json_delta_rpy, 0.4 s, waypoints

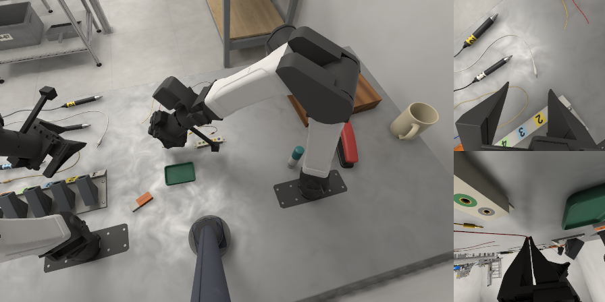R 285 62 24, 17 68 -71, -97 24 1, 4. L 340 303 86, 34 -22 -91, -74 -66 -12, 75. Camera -97 -17 627, 46 -12 -88, -26 -97 0

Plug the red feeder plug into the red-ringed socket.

{"right": {"position": {"x": 1.6, "y": 5.7, "z": 33.1}, "rotation": {"roll": -0.1, "pitch": 0.3, "yaw": -0.3}, "grip": 0.01}, "left": {"position": {"x": 0.0, "y": 0.1, "z": 0.0}}}
